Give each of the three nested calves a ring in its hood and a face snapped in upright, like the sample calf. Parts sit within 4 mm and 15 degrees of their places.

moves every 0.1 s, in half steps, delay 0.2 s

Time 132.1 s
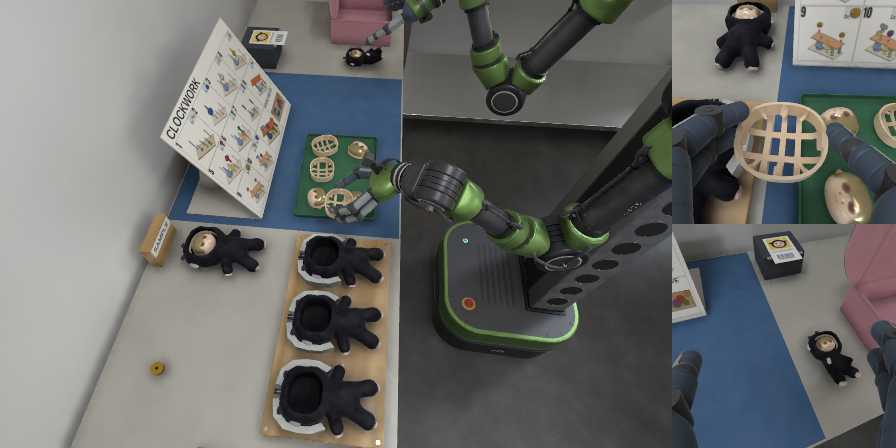C557 R529638501428557539539487591126t500425646i512574647m488574647e620674474 L500665371417556500507510599062t500540646i512465647m488457647e618678352

L474510411i500499500
L481510436t500495500i500501500m500508500
L488506460t500493499i500503499m500510499
L495504481498498499500i500503500
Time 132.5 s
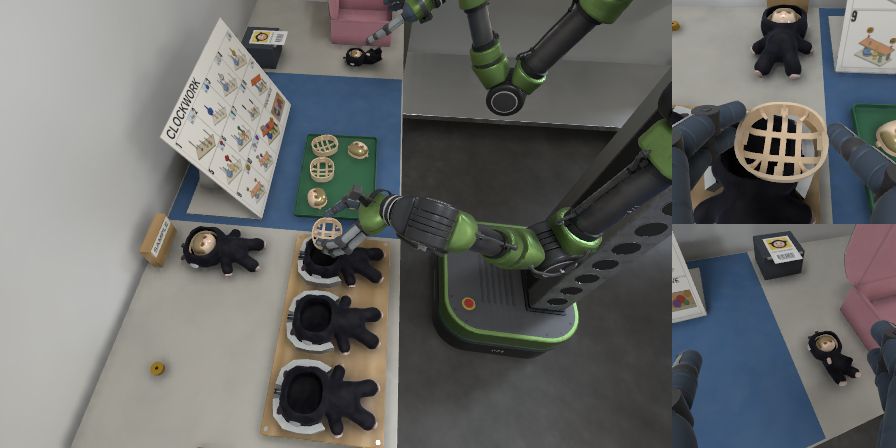C557 R529638501428557539539487591126t500425646i512574647m488574647e620674474 L494667353417556500507511599064t500541646i512463646m488457647e612677348

Lm500509499
Lt500495499i500500501m500508499
Lt500497500i500499500m500507500
Lt500498500i500498500m500506500
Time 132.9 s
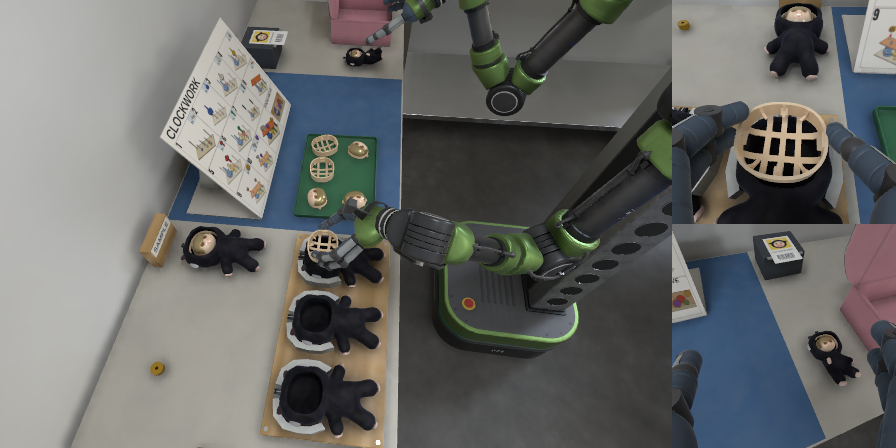C557 R529638501428557539539487591126t500425646i512574647m488574647e620674473 L492668348417556499507511599062t500540645i512465646m488457647e611677347

Lt500498500i500497500
Lt500498500m500505500
Lt500497500i500499500m500507500
L502498501t500495500i500502500m500509500
Lt500493499i500503499m500510499
hold
Li500502500m500508499
